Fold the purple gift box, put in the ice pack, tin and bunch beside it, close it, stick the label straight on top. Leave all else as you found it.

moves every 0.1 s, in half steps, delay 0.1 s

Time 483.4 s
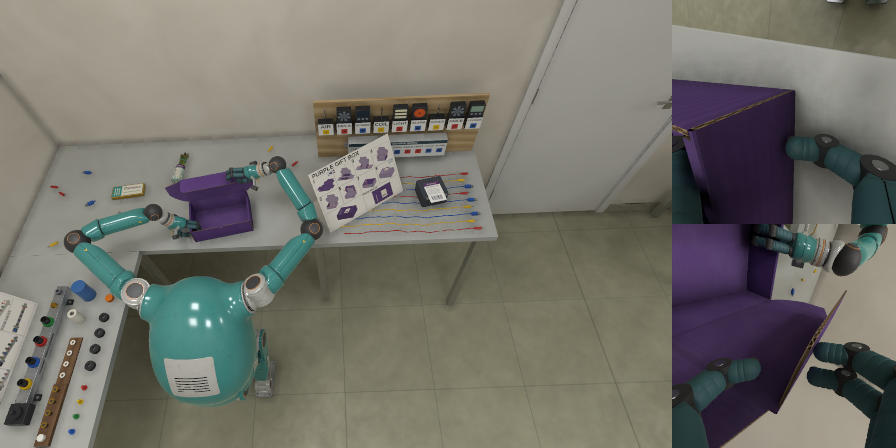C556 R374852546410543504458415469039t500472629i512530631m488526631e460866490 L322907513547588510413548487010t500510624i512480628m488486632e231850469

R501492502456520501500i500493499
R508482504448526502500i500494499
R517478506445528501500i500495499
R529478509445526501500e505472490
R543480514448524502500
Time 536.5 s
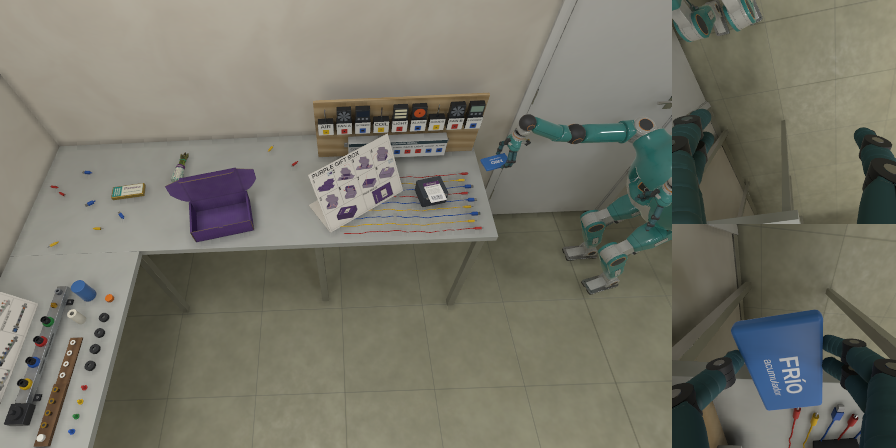C556 R686896599479598496519500402070t500455645i512541647m488544647e765870613 L799862495491600498483497401126t500575645i512426646m488426646e843836440

B511536536
B511537537
B511538537
B511539537
B512538537
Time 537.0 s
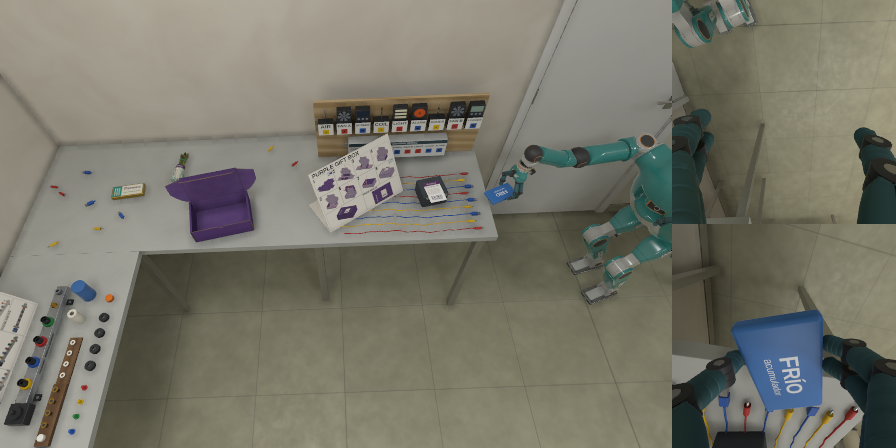C556 R682896549480598493532500405070t500455645i512541647m488544647e759870575 L809862463491600497497497400126t500575645i512426646m488426646e860836415

B512537537
B511536535
B510535534
B510533532
B509530529
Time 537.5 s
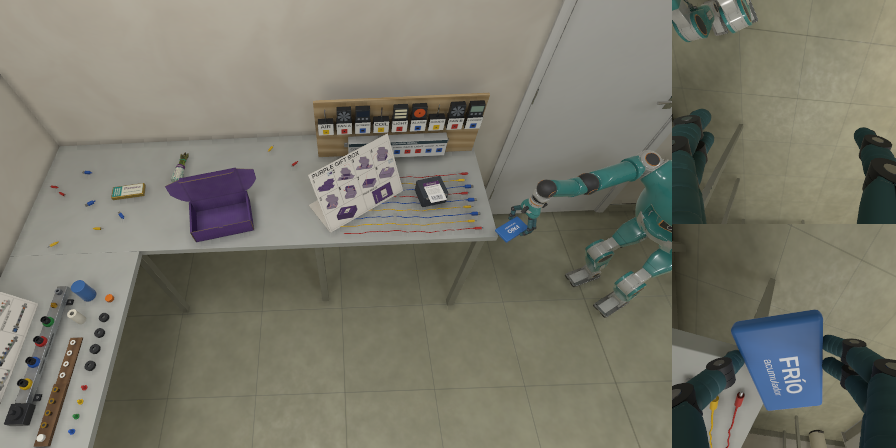C556 R685896502481598491545500410070t500455645i512541647m488544647e757870538 L823862433491600496511497401126t500575645i512426646m488426646e880836393

B508527526
B507524524
B507520521
B506516517
B504513512
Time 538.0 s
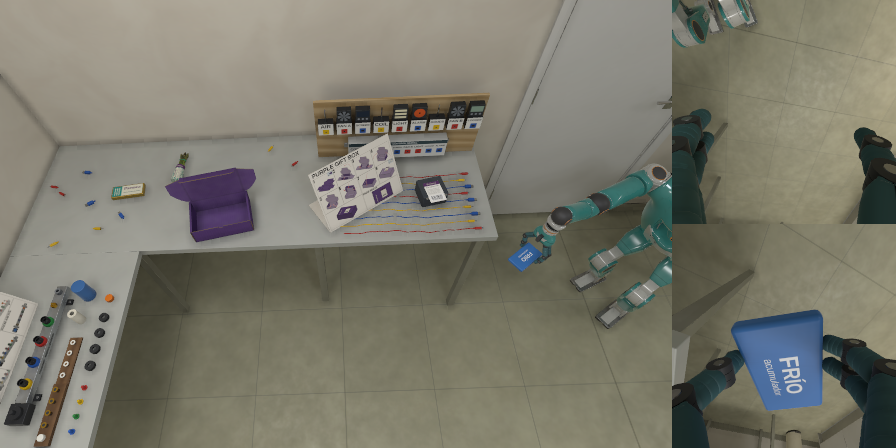C556 R690896473482598489552500415070t500455645i512541647m488544647e759870515 L833862416492600495519497402126t500575645i512426646m488426646e893836381

B503509508
B502505505
hold
hold
hold
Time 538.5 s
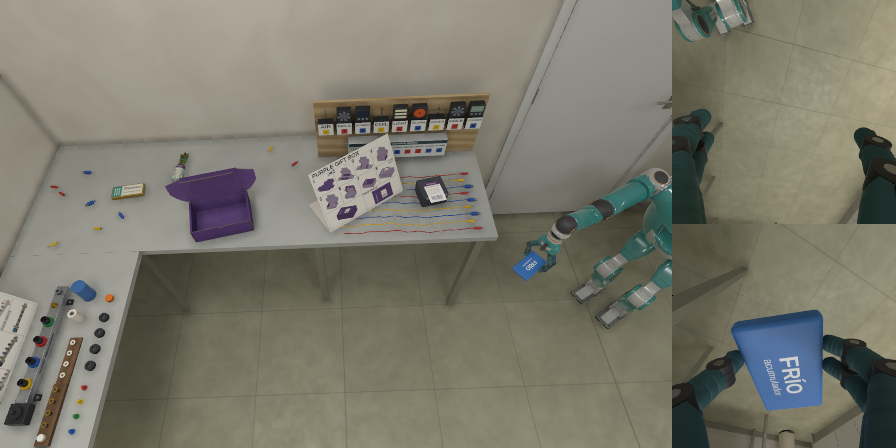C556 R691896467482598489554500416070t500455645i512541647m488544647e760870510 L835862413492600495521497402126t500575645i512426646m488426646e896836378

hold
hold
R510496505
R519490512
R525488514e487536528
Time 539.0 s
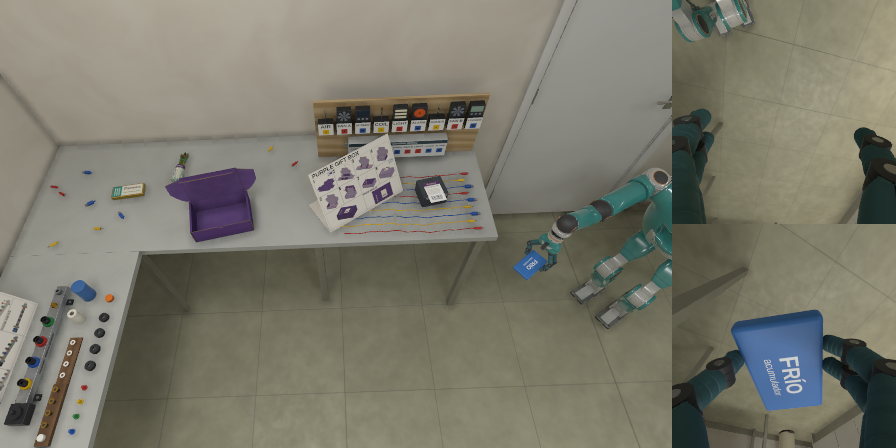C556 R693895468482598489553500416070t500455645i512541647m488544647e759874511 L835862413492600495521497402126t500575645i512426646m488426646e896836378

R522482513499500503500e476518556
R525490514500500500500e471502571
R529496515e476498562
R537490520e479496565
R559476532e478486589
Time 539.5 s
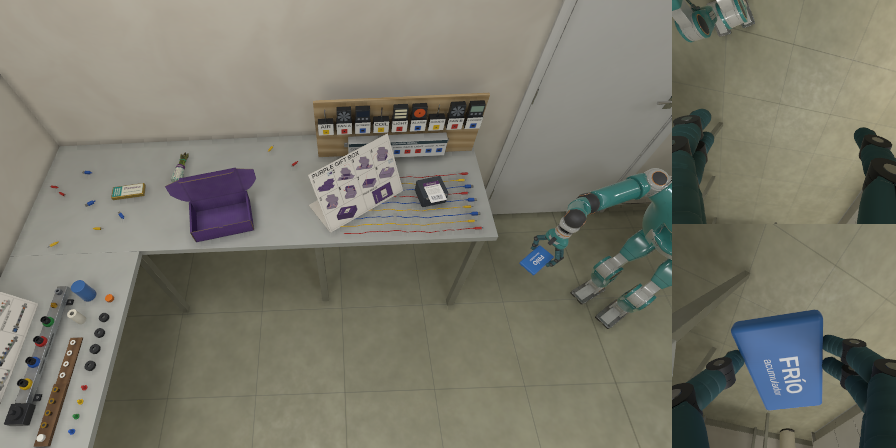C556 R701893472481598489553501416070t500455645i512541647m488544647e753876527 L835862413492600495521497402126t500575645i512426646m488426646e896835378

R578470544e480478601
R589468550e487470598
R591468550e495464591
R591466550e502460580
R591466552499502496500e507460576
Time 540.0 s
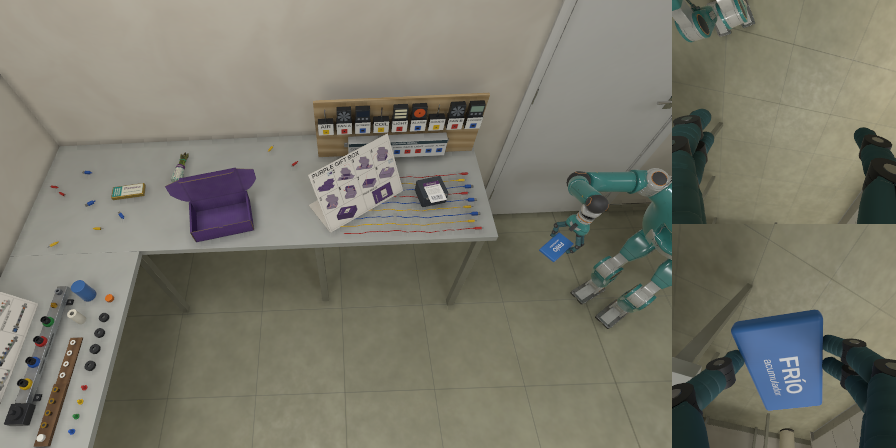C556 R724885485481597489553501416070t500455645i512541647m488544647e750869552 L835862413492600495521497402126t500575645i512426646m488426646e896835378

R591464552e513452570 Le498502501
R591464552e519444570
R591460550e526438569
R591462550e532434563
R591462550e535438562
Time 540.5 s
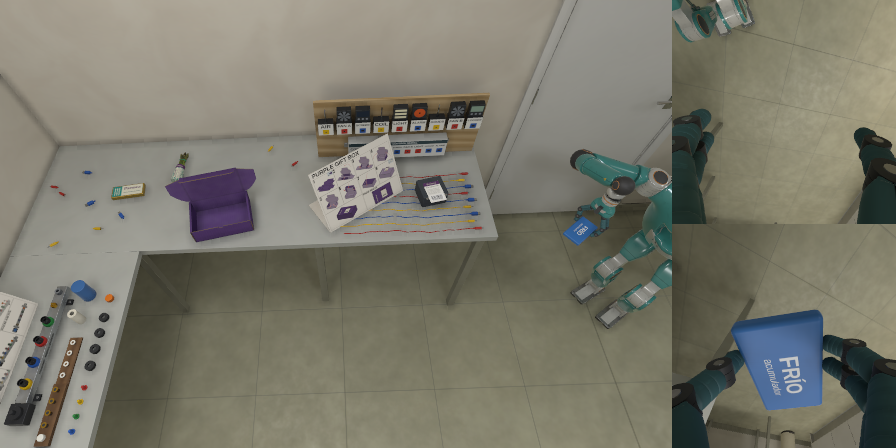C556 R749876499481598489553500415070t500455645i512541647m488544647e756854571 L835862413492600495521497402126t500575645i512426646m488426646e896835378

R591464550e533452548
R586466547e526468535
R572470539e519478523
R540482522e512486508
hold
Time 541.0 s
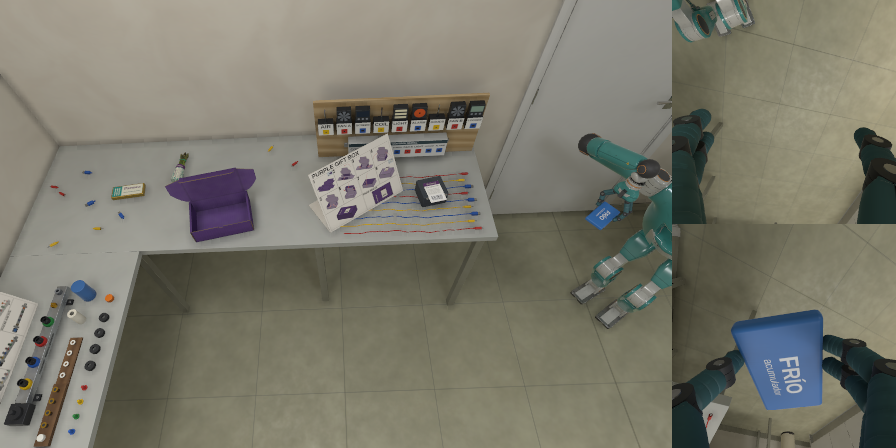C556 R769869510482598489553500415070t500455645i512541647m488544647e762846580 L836862413492600495521497402126t500575645i512426646m488426646e896836378

R499496498
R499496498500500500500
hold
hold
hold
B502500500
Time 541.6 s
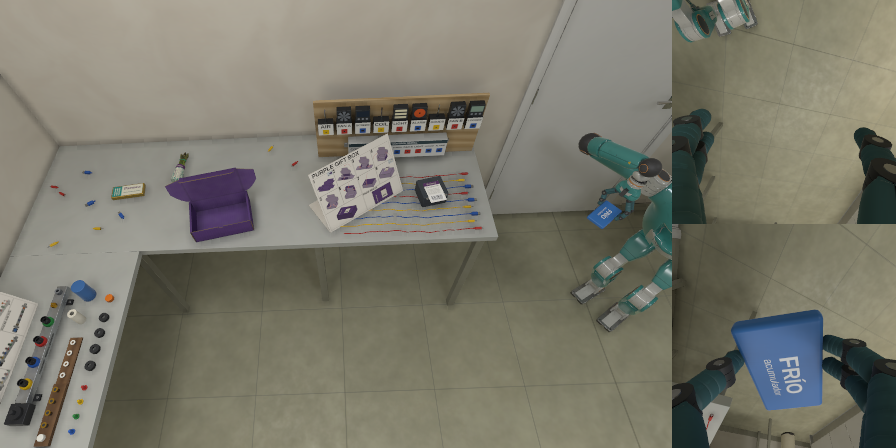C556 R769868510482598489553500415070t500455645i512541647m488544647e762846580 L835862413492600495521497402126t500575645i512426646m488426646e896836378

B506500499
B510500499
B513500498
B517500498
B521500497
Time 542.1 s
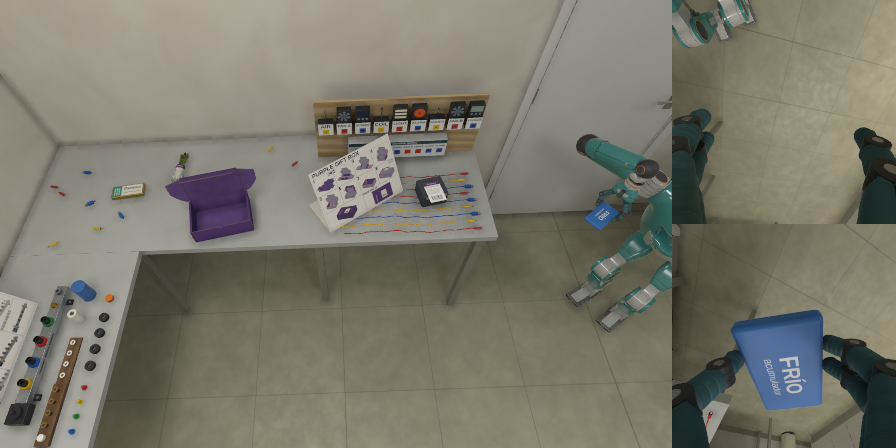C556 R764868508482598489552500415070t500455645i512541647m488544647e757846578 L830862410492600495520497402126t500575645i512426646m488426646e891836375

B524500497
B527500497
B531500496
B534500496
B537500495
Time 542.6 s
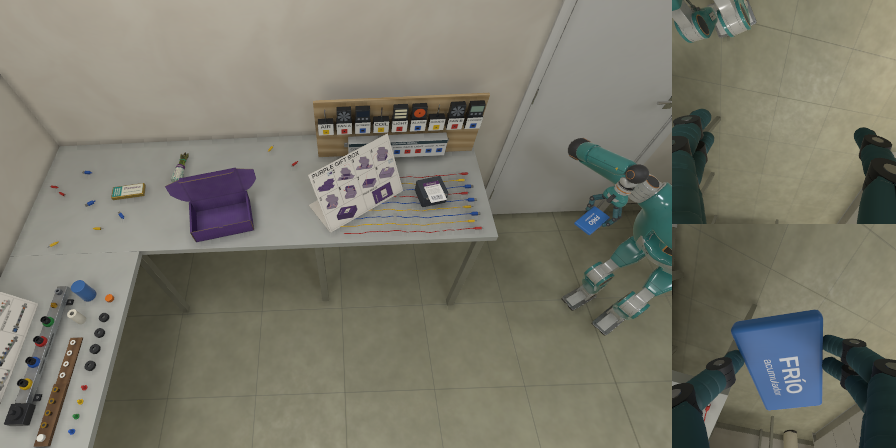C556 R751868501482598489551500414070t500455645i512541647m488544647e745846571 L815862402492600495519497402126t500575645i512426646m488426646e875836367

B540500495
B543500495
B547501494
B550501494
B552500494
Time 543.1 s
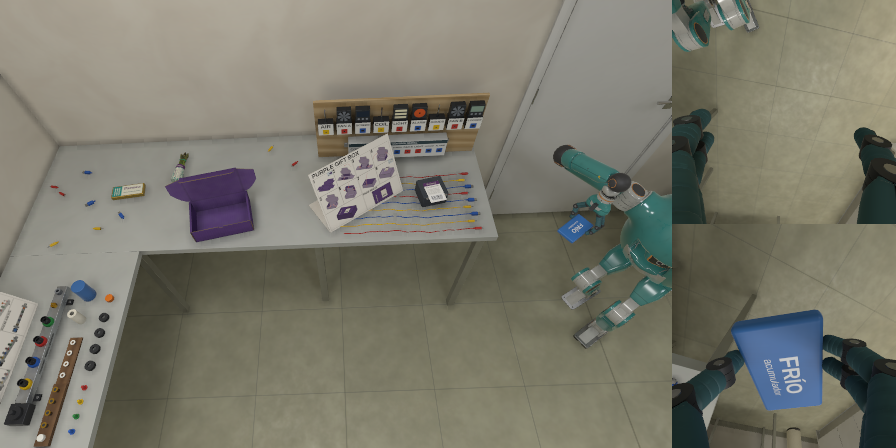C556 R730868491481598490549500413070t500455645i512541647m488544647e725846561 L792862391491600495517497401126t500575645i512426646m488426646e852836354

B554500493
B557500492
B559500492
B561500493
B564500493
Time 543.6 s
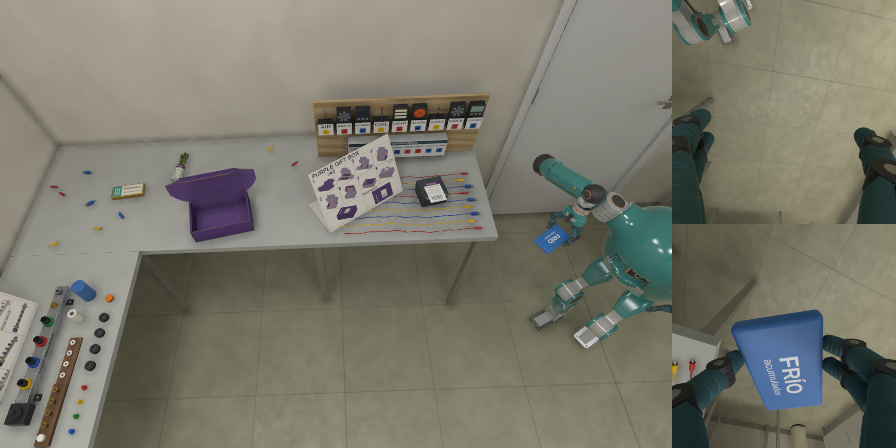C556 R702868478481598490547500412070t500455645i512541647m488544647e700846549 L762862377491600496514497401126t500575645i512426646m488426646e820836338

B566500492
B567500491
B569500491
B570500491
B571500491
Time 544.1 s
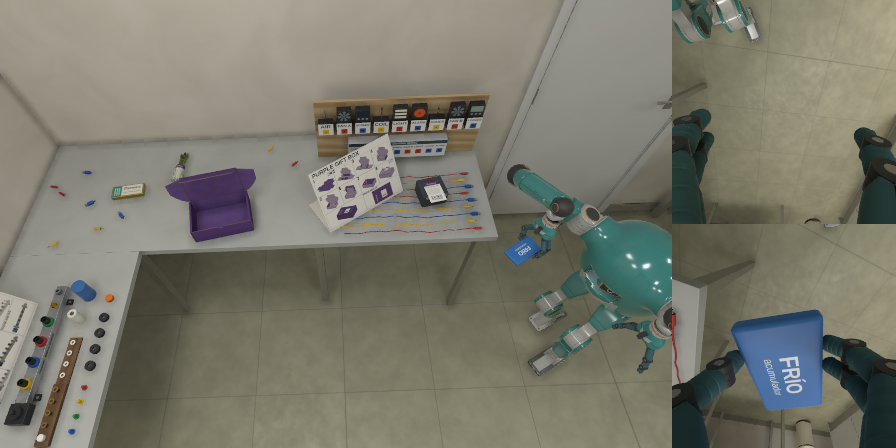C556 R669868465481598491544500410070t500455645i512541647m488544647e669846535 L726862361491600496511497401126t500575645i512426646m488426646e783836321

B572500491
B574500491
B575500491
B575500491
B575500491
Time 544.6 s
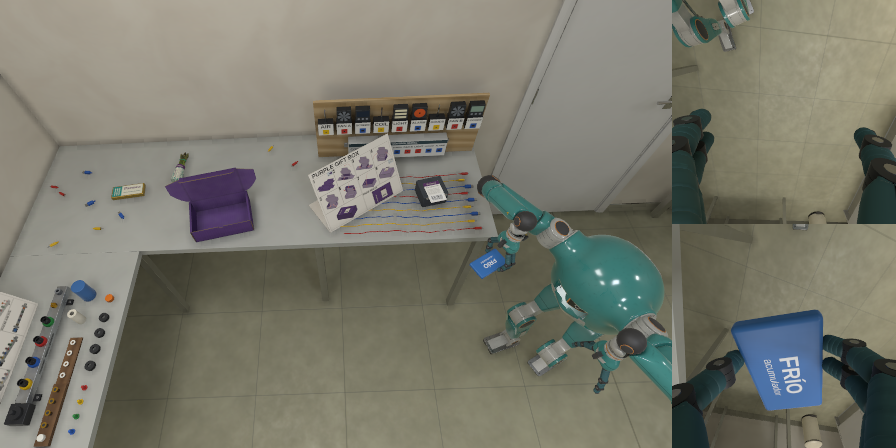C556 R633868451481598491541500409070t500455645i512541647m488544647e635846522 L686862346491600496507497400126t500575645i512426646m488426646e741836304

B575500490
B576500490
B576500491
B575500491
B574500491
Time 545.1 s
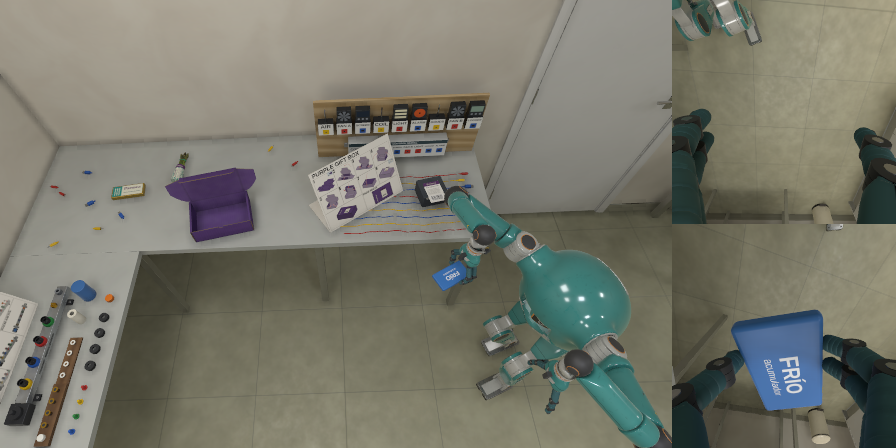C556 R595868439480598492537500407070t500455645i512541647m488544647e600846509 L644862331491600497504497400126t500575645i512426646m488426646e698836287

B574500491
B573500491
B573500491
B571500491
B570500491
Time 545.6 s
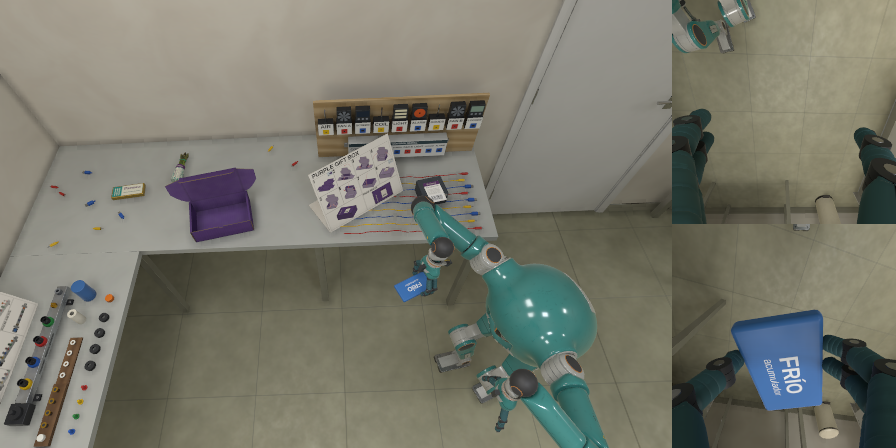C556 R558868428480598493534500406070t500455645i512541647m488544647e566846498 L604862319491600497500497400126t500575645i512426646m488426646e656836273

B568500491
B567500492
B565500492
B563500492
B561500492
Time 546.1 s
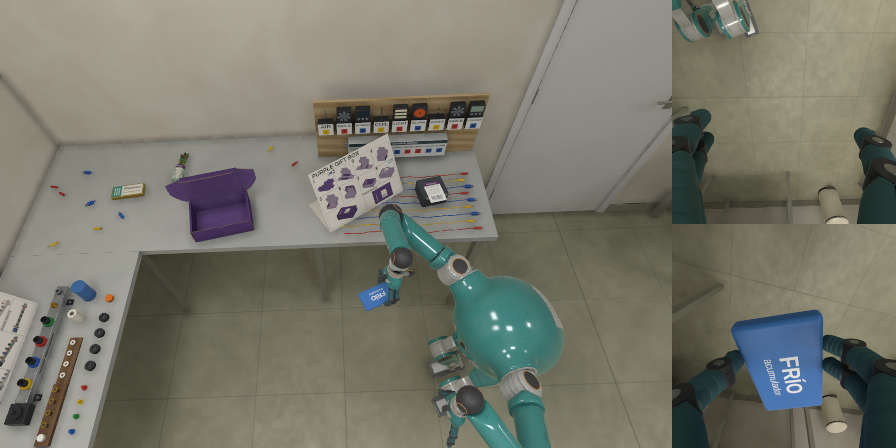C556 R525868419480598493531500405070t500455645i512541647m488544647e534846489 L567862309491600497497497400126t500575645i512426646m488426646e618836261

B558500493
B556500493
B554500493
B551501494
B548501494
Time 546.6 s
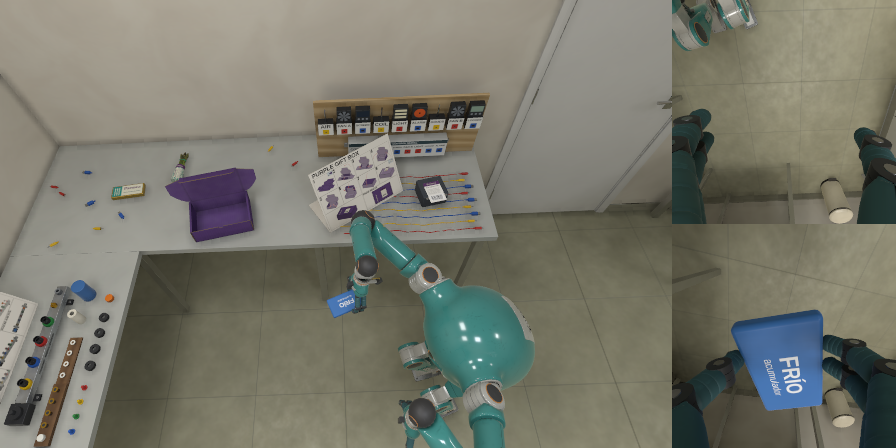C556 R496868413480598494529500404070t500455645i512541647m488544647e508846482 L535862301491600497494497400126t500575645i512426646m488426646e585836252

B545500494
B542500495
B539500495
B536500495
B533500496
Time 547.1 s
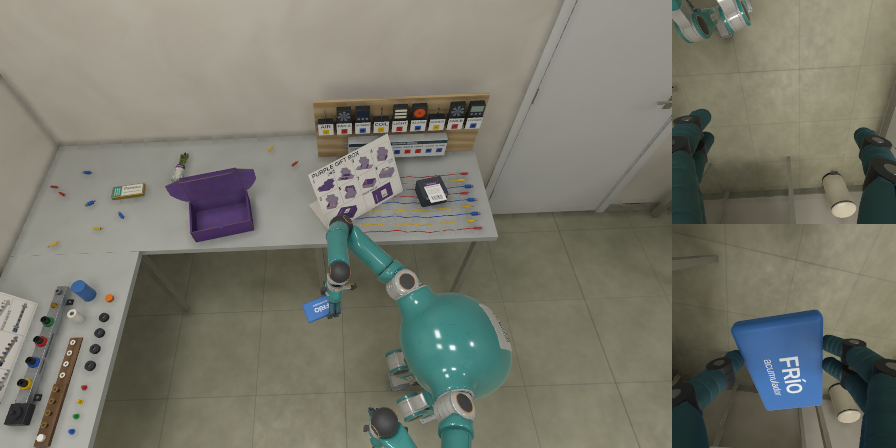C556 R475868408480598494527500404070t500455645i512541647m488544647e488846478 L512862296491600498492497400126t500575645i512426646m488426646e561836246

B530500497
B526500497
B523500497
B519500497
B515500498
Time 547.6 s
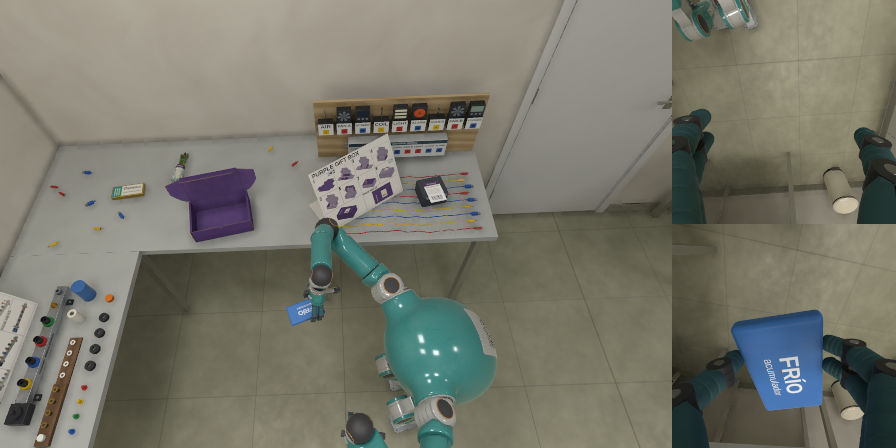C556 R462868406480598495525500403070t500455645i512541647m488544647e476846475 L497862294491600498491497400126t500575645i512426646m488426646e546836243

B512500499
B509500499
hold
B502501499
B503502496
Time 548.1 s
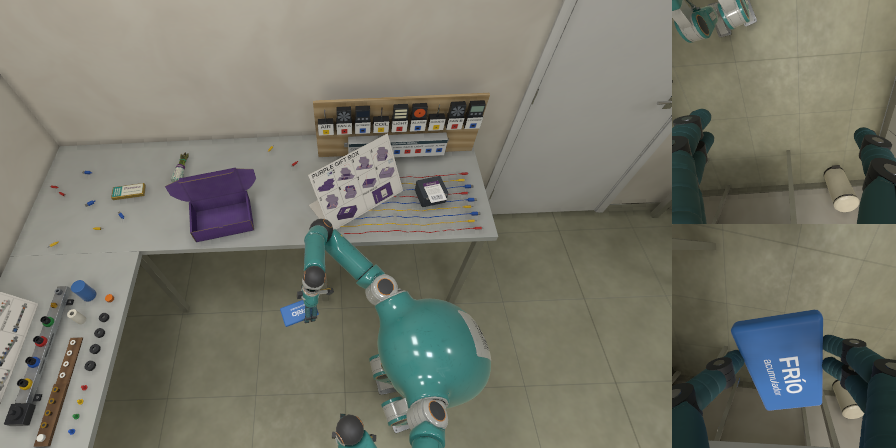C556 R459868405480598495525500403070t500455645i512541647m488544647e473846474 L493862293491600498491497400126t500575645i512426646m488426646e541836242

B508503492
B513505487
B517507481
B522508476
B526509472
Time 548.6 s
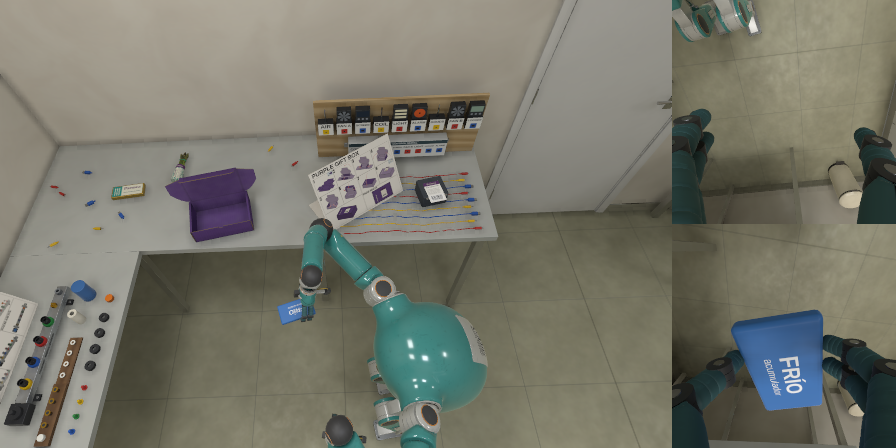C556 R455868407479598496519500402070t500455645i512541647m488544647e472846475 L483862293490600498485497401126t500575645i512426646m488426646e527836239

B530511468
B534513463
B538514458
B542515454
B546516450
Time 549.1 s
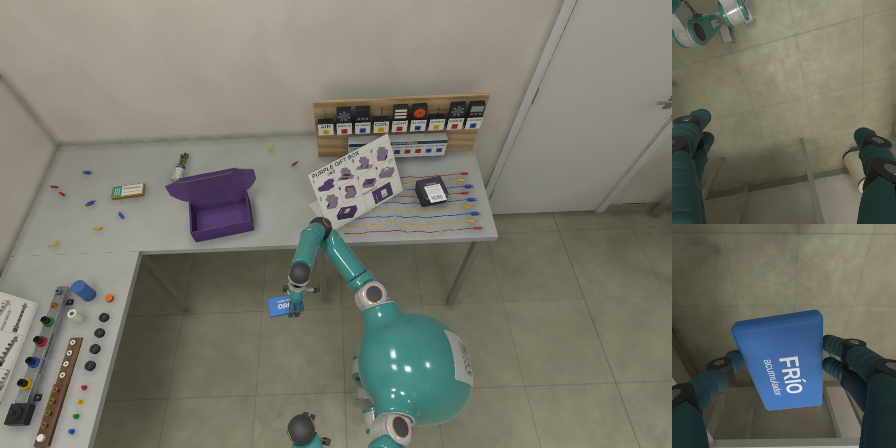C556 R443868412479598499505500400070t500455645i512541647m488544647e471846477 L454862295490600500471497404126t500575645i512426646m488426646e490836235

B549517447
B552518444
B555519440
B558520437
B561521434
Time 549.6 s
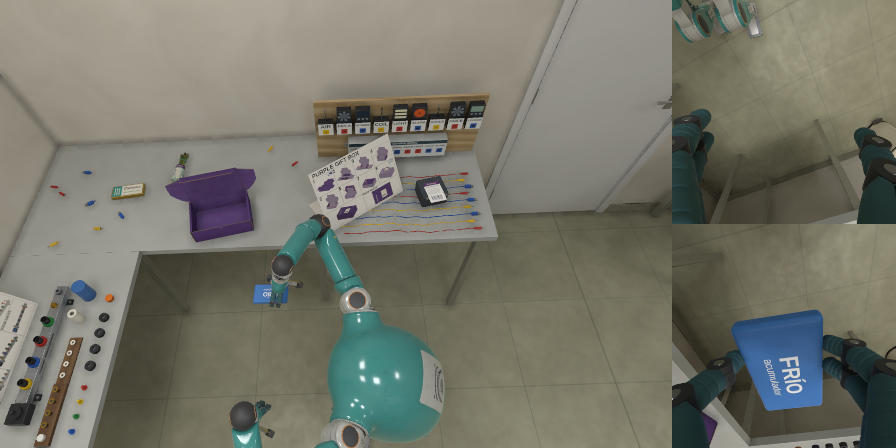C556 R428868423479598504483500402070t500455645i512541647m488544647e469846481 L413862306491600502450497413126t500575645i512426646m488426646e435836240

B564521432
B565521430
B566522428
B568522427
B570523425
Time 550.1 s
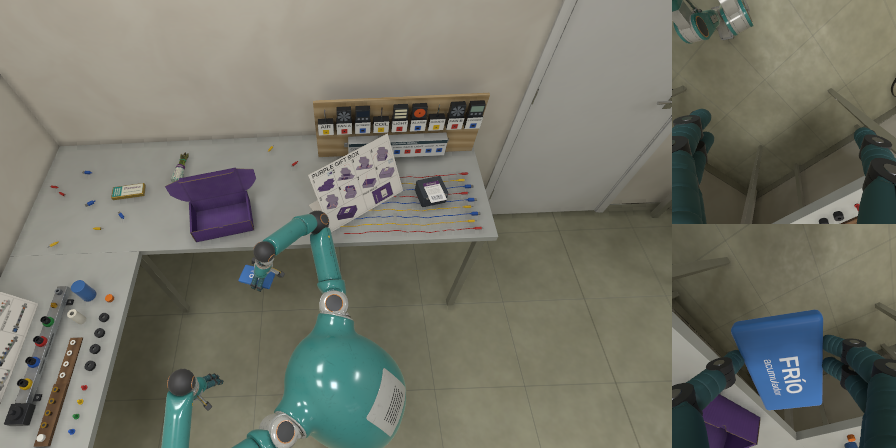C556 R413868441481598509457500410070t500455645i512541647m488544647e468846485 L367862332491600504429497430126t500575645i512426646m488426646e371836263

R499500503499500498500 B570523424
B570523424
B570523424
B571523424
B570523425
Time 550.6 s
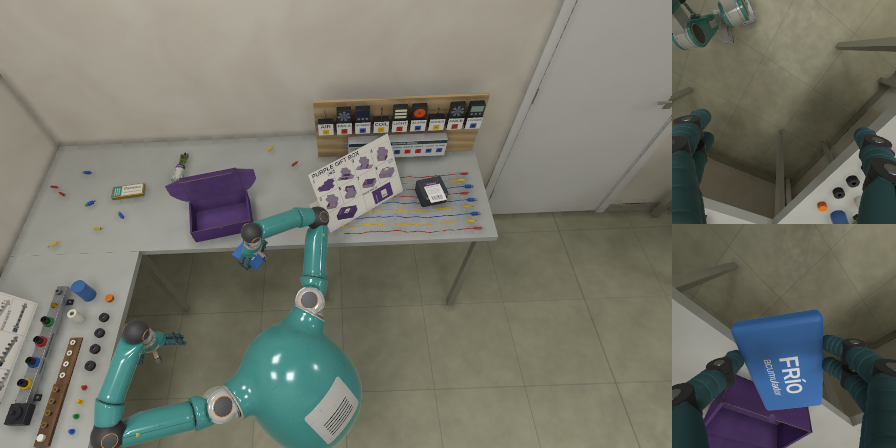C556 R403868464485598514433500426070t500455645i512541647m488544647e468846490 L328862373493600507412497453126t500575645i512426646m488426646e311836305

B569523426
B568522427
R502500499 B567522428
B565521430
B563521432
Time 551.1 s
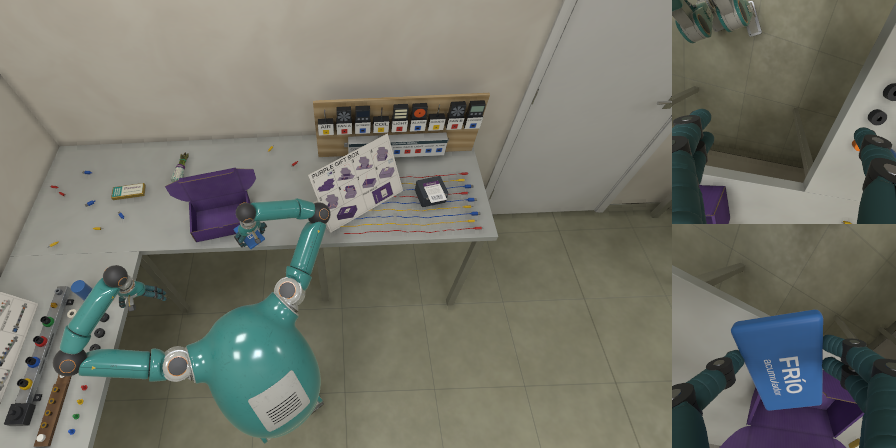C556 R400868487489598518415500447070t500455645i512541647m488544647e470846495 L302862421495600508402497479126t500575645i512426646m488426646e268836360

B560520434
B557520437
B555519440
B553518444
B549517447
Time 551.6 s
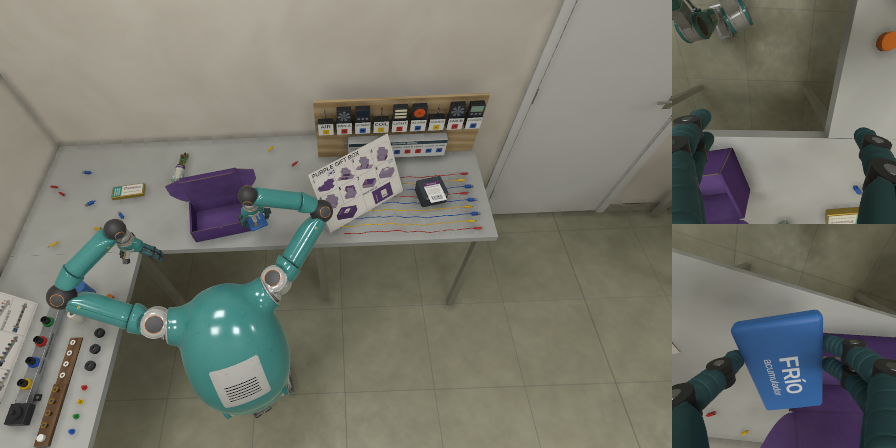C556 R402868507494598520405500469070t500455645i512541647m488544647e472846498 L292862466497600509400497503126t500575645i512426646m488426646e245836415

B545516450
B542515454
B538514459
B534513463
B529511468
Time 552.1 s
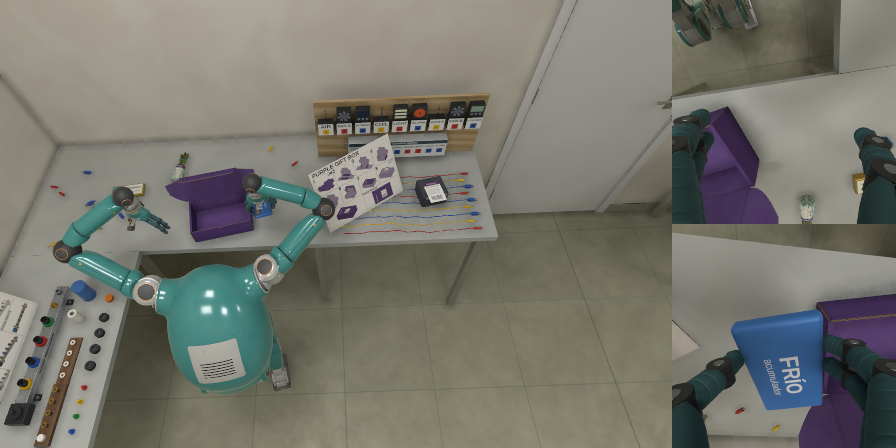C556 R407869521497598520401500486070t500455645i512541647m488544647e475846500 L291862499499600509402497520126t500575645i512426646m488426646e236836457

B525509472
B521508477
B517507482
B512505487
B508503491
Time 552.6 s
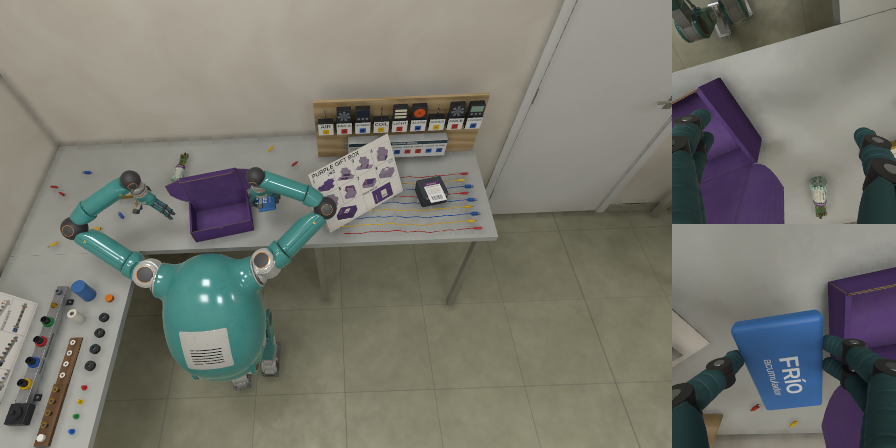C556 R410869528499598520400500494070t500455645i512541647m488544647e476846501 L293862515500600509404497528126t500575645i512426646m488426646e234836477

hold
hold
hold
hold
hold
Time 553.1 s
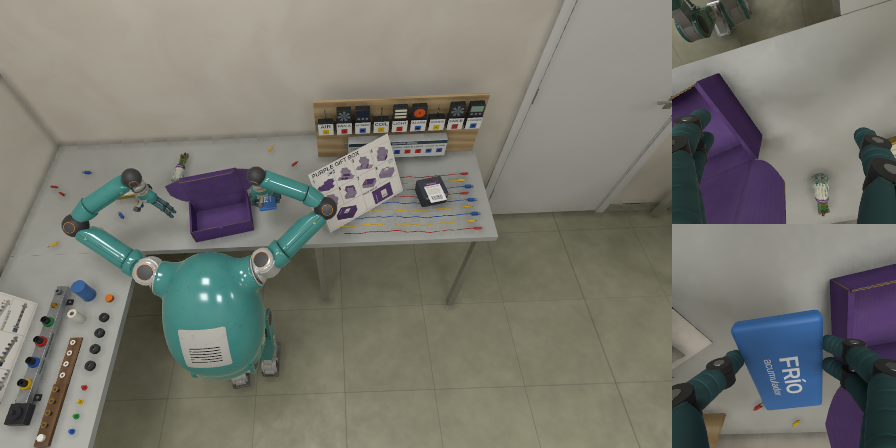C556 R411868528499598520400500494070t500455645i512541647m488544647e476846501 L294862516500600510404497528126t500575645i512426646m488426646e234836479

R464508501500496500500e480490520
R427516499500492500500e457478539
R399522499500488500500
R386526497500486500500
R382528497501486502500
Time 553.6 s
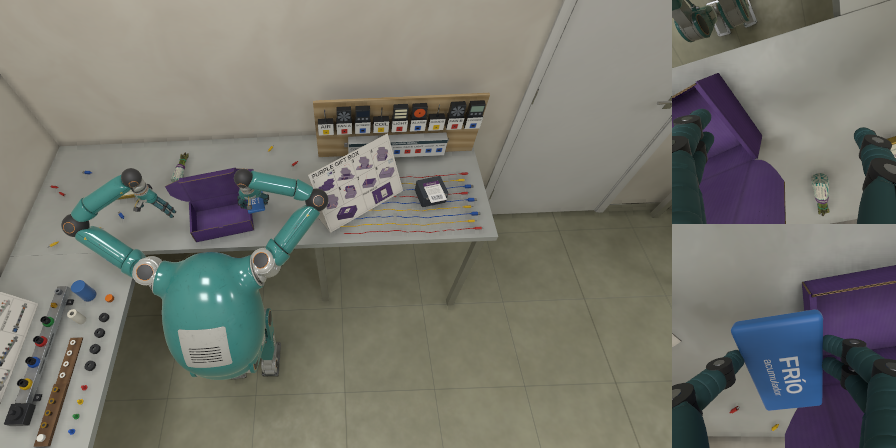C556 R391873527498598520401501486070t500455645i512541647m488543647e462842513 L294862516500600510404497528126t500575645i512426646m488426646e234835479

R384528498501488502500e404492559
R399524497501488502500e412494545
R418518496503490501500e426494531
R452510498501494502500
hold
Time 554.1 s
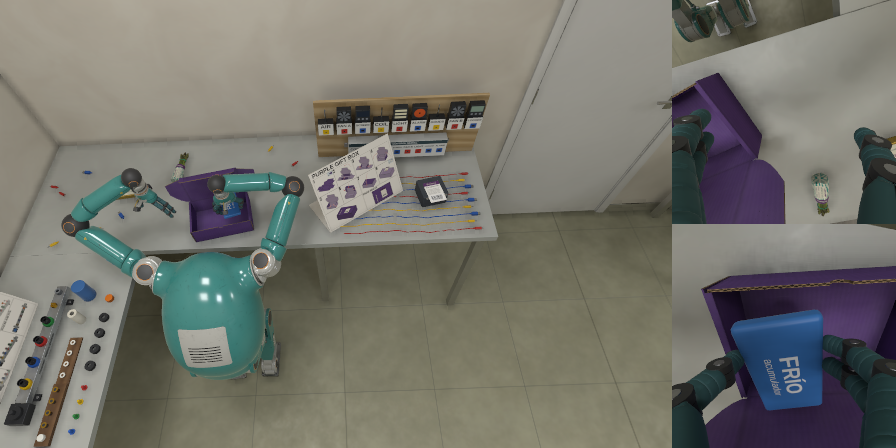C556 R367879527496598520403500477070t500455645i512541647m488544647e441841525 L293862516500600510404497528126t500575645i512426646m488426646e234835479

hold
hold
hold
hold
R500522504
R500546506502500499500
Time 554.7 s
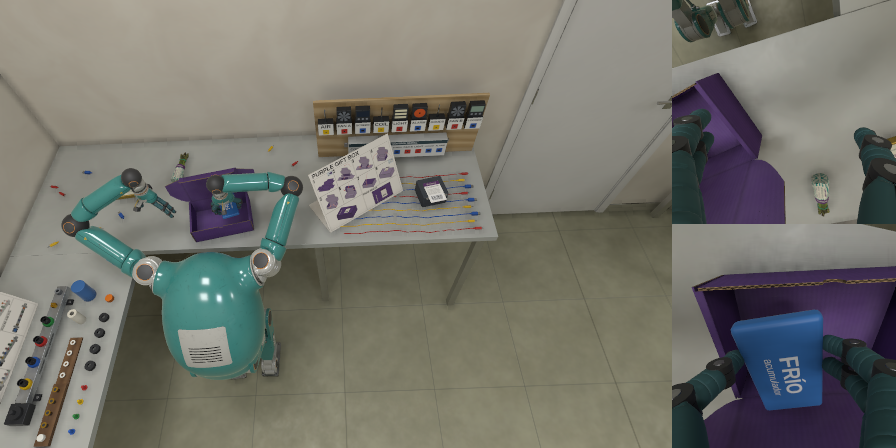C556 R367879527495598520403500477070t500455645i512541647m488544647e441842525 L294862516500600510404497528126t500575645i512426646m488426646e234836479

R501562504
R501566502
R501566502
R499562503
R498550505
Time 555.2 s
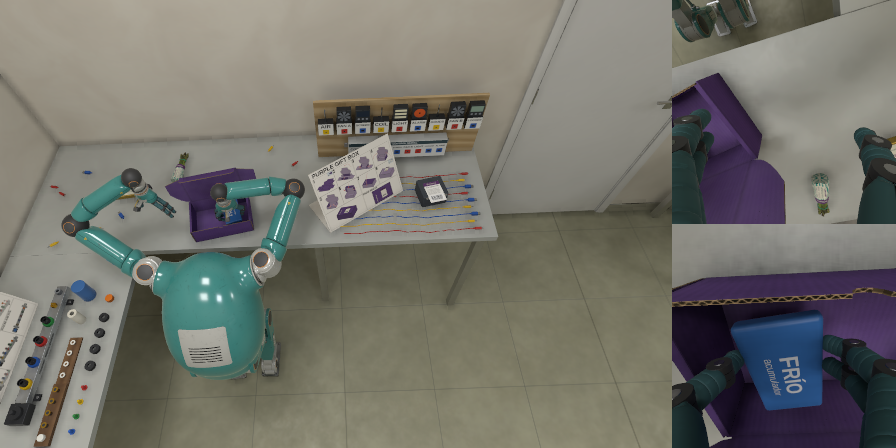C556 R367897528495598521403500477070t500455645i512541647m488543647e442851528 L294862516500600510404497528126t500575645i512426646m488426646e234836479

R498536507
R500526506
R500522504e504504500
hold
R500504500
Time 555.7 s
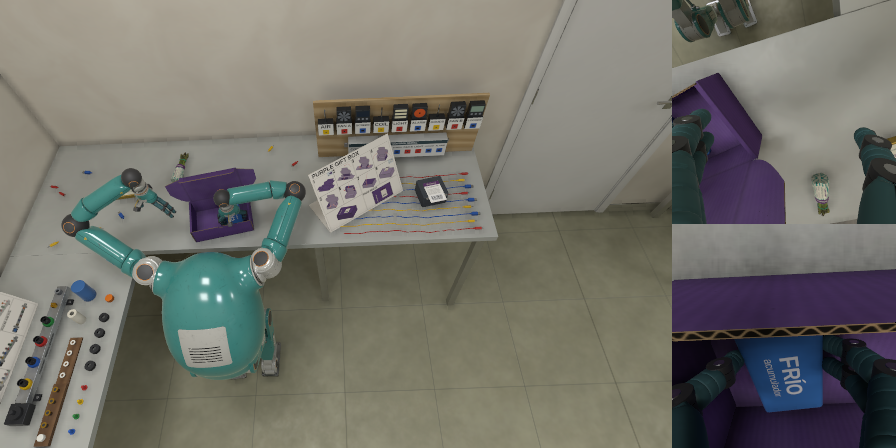C556 R366905530495598521403500477070t500455645i512541646m488543647e443854529 L294862516500600510404497528126t500575645i512426646m488426646e234835479

hold
hold
R500500500500500500500
hold
hold
hold
R500500500
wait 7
Rt500512500i500491499m500491500
Rt500504500i500496500m500497500
Rt500499500i500501500m500501500
Rt500498500i500502500m500502500
Rt500497500i500503500m500503500
Ri500503500m500503500
Rm500502500
Rt500501500i500504500
Rt500501500
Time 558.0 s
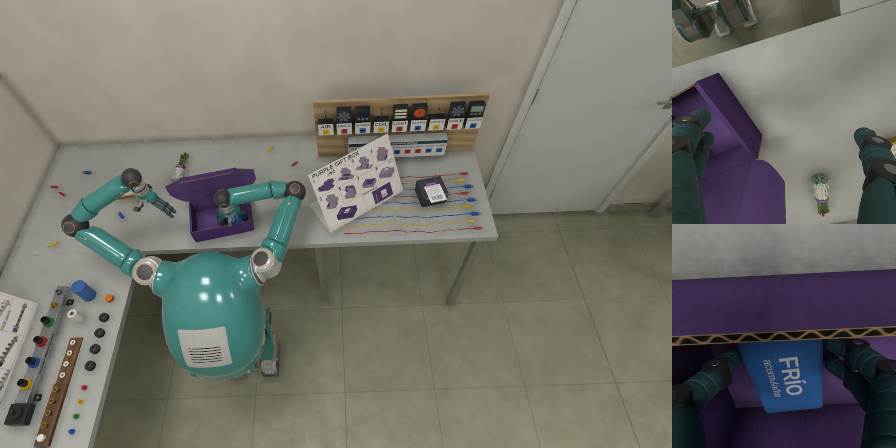C556 R366905529495598521403500477078t500451645i512546647m488547647e443854529 L294862516500600510404497528126t500575645i512426646m488426646e234835479

hold
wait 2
R501476497 L484518491497508503500t500492500i500508500m500508500
R500452496499500498500 L468538482495516504500t500488500i500512500m500512500
R500432494 L447558479492524507500t500488500i500512500m500512500
R502424493 L432566484491532510500t500491500i500511500m500511500
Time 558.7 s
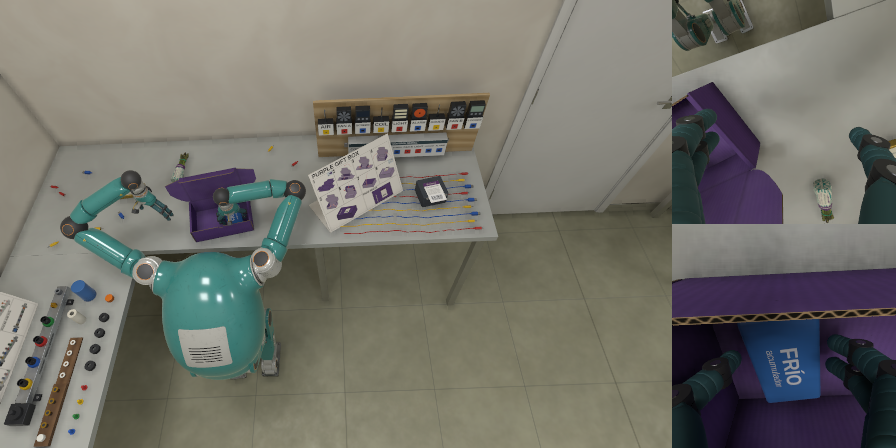C556 R366898529496598521403501477079t500451645i512547647m488547647e442849528 L289868513498600507407496536113t500566646i512436647m488435647e230840474

R513418495498498501500 L423558516488538513500t500493500i500510500m500510500
R528420496497496499500 L418542549488540513500t500494500i500504500m500504500
R560436501497494497500e550474467 L423526575488538513500t500495500i500504500m500504500
R590454507494492496500 L426514589490534512500t500499501i500505500m500505500
R608466509493490494500e588500448 L430510594490534512500t500502500i500502500m500502500e518496542
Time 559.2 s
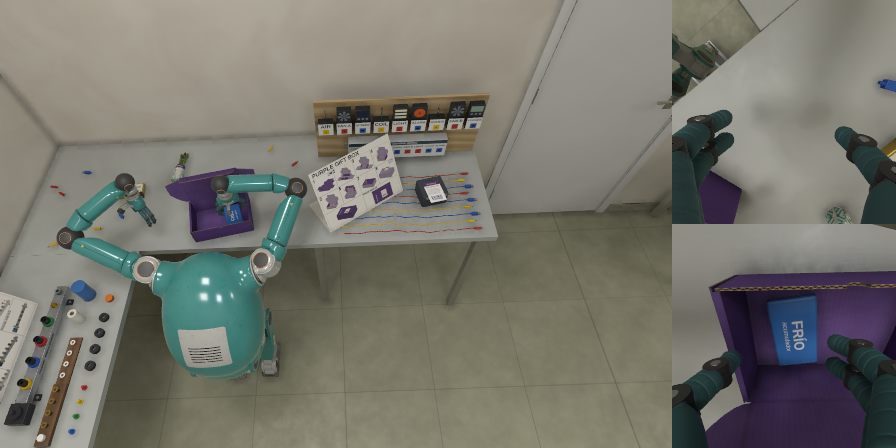C556 R376878528496598519404501473079t500451645i512547647m488547647e452842520 L267880524488599498426492566093t500555646i512446647m488446647e228846474

R610472509493488494500e587494436 L430508594490534512500t500500499i500501500m500501500
R607474507492488495500e580500434 L430506594492534512500t500487500i500509500m500509500
R603474509492490495500e568508441 L430508594492534512500t500497500i500499500m500499500
R591478509494492496500 L431506596492534514500
R570482506496492495500 L431506596492536514500
